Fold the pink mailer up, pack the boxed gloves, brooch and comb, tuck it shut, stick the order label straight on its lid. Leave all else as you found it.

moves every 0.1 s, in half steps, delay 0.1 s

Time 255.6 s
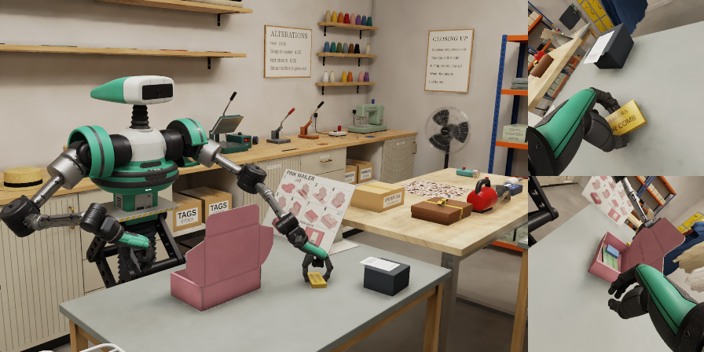C512 R412648603512599508581486557005t514536624i524557625m506556625r490541566l479539559e319617625 L548679664500600500402500482047t515487625i524424625m506424626r490460566l478461559e490609736

Lt501485498i499505499m500505498r500500497l501500497
Lt501483498i499507499m500507498
Lt501483498i499509499m500509498r500500497l501500497
L500498500r500500497
Lr500500497l500500498
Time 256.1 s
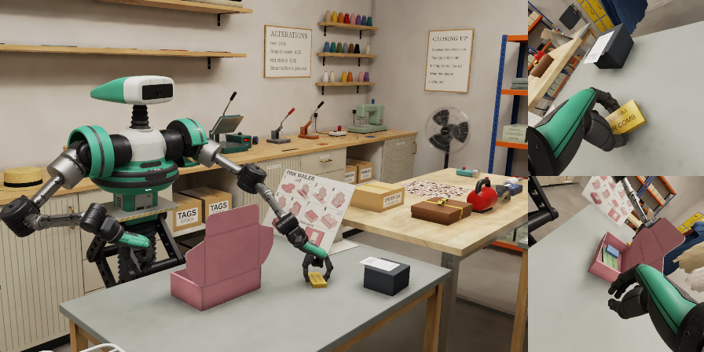C512 R412648603512599508581486557005t514536624i524557625m506556625r490541566l479539559e319617625 L548679664500600500402500482045t515484625i523424626m507424625r490460562l479461556e490609736

L500496500r500500497l500500498
hold
Lt501483497r500499497l500499498
hold
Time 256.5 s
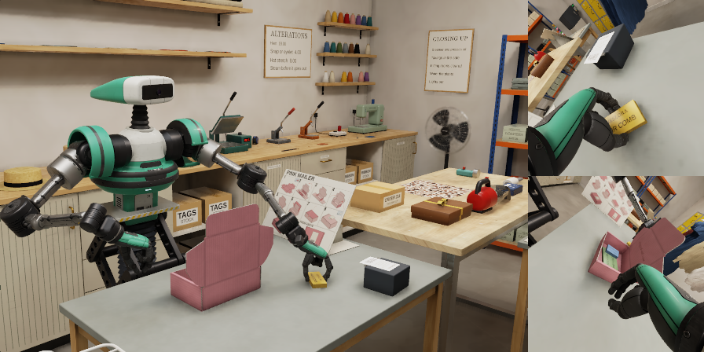C512 R412648603512599508581486557005t514536624i524557625m506556625r490541566l479539559e319617625 L548678664500600500402500482045t515484625i523425626m507425625r491460559l479460554e490609737

hold
L492456497r499499499l500499499e513480513
L482416496e522468524
L472400499500502500500e523466532
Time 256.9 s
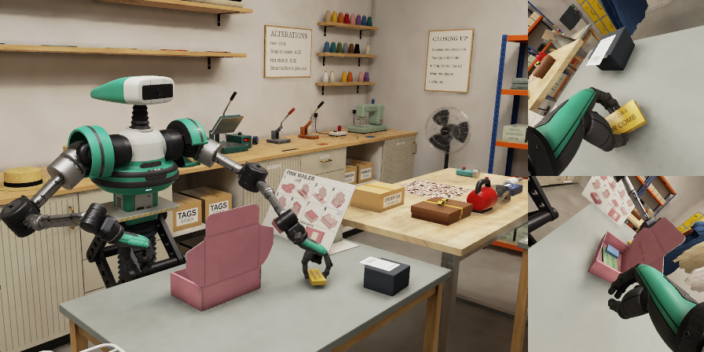C512 R412648603512599508581486557005t514536624i524557625m506556625r490541566l479539559e319617625 L547672663501600500402501482044t515484625i523425626m507425625r490459557l478459552e491608737

L463412507r500498499l500499499e517474537
L450434525500506502500e517482553
L436458544500510502500e515488573
L425480563500514502500
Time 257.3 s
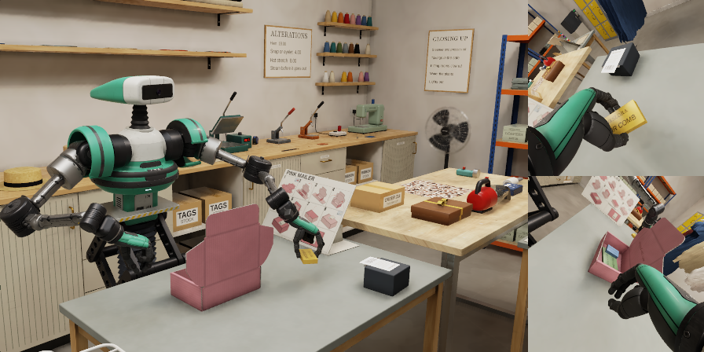C512 R412648603512599508581486557005t514536624i524557625m506556625r490541566l479539559e319617625 L539656667501600500401501485044t515484625i523425626m507425625r490457556l478458551e495602746

L422488571500514502500
L421492576502514502500
L418492572502516502500
L419492564500516502500
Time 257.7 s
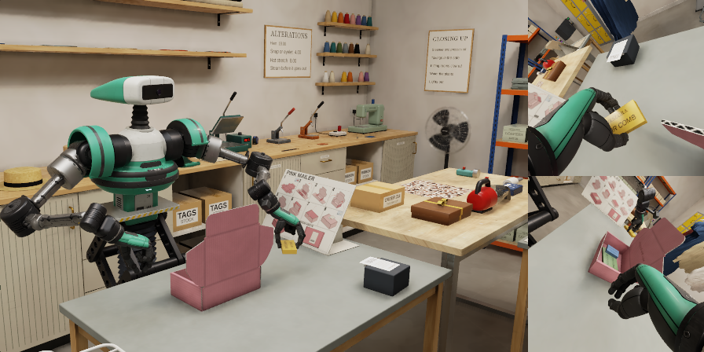C512 R412648603512599508581486557005t514536624i524557625m506556625r490541566l479539559e319617625 L523654681501600500400501496044t515484625i523425626m507425625r490457556l478458551e496601764

L420492551500514504500e493480559
L421494517502512504500
L424496479502512502500
L425500447500510502500
